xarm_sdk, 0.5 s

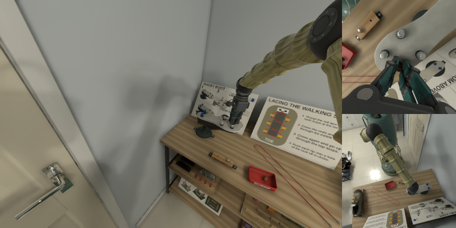R 885 -114 177, 0 -1 -100, 96 27 0, 13. Camera 134 29 671, 78 28 -56, 34 -94 0
arm.set_servo_cartesian([885.4, -114.4, 176.9, -180.0, 0.4, 105.5])
arm.set_gripper_position(101)

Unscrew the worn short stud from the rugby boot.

arm.set_servo_cartesian([885.6, -114.5, 176.6, -179.3, 0.3, 162.1])
arm.set_gripper_position(0)
